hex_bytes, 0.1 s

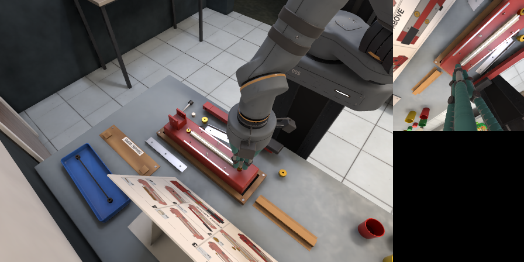R 107 567 308, 1 100 0, -73 0 68, 13. Base. Camera 665, -2 80 59, 100 3 0

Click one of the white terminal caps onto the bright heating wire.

80280381C800800800F3C800800800
